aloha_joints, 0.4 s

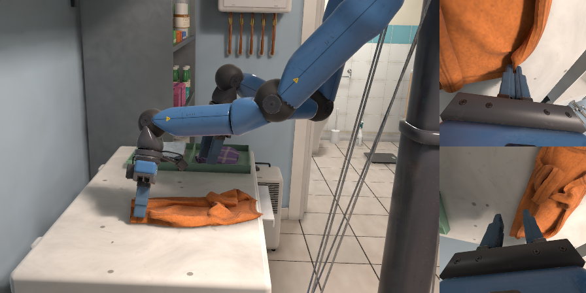R joints -30 6 108 -5 -101 -2, 460 -20 121, 23 3 -97, -50 86 -10, 38. L joints -16 33 49 -25 -84 25, 614 158 30, 9 41 -91, -11 91 40, 4. Torso joints 787. Base. Camera 394 1151 502, 3 -96 -29, -100 -4 2
[-0.282, 0.572, 0.852, -0.436, -1.469, 0.434, 0.04, -0.526, 0.101, 1.887, -0.096, -1.769, -0.043, 0.40, 0.787, 0.000, 0.000, 0.000]

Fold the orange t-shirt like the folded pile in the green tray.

[-0.350, 0.650, 0.644, -0.591, -1.433, 0.556, 0.01, -0.559, 0.050, 1.977, -0.109, -1.839, 0.249, 0.40, 0.787, 0.000, 0.000, 0.000]
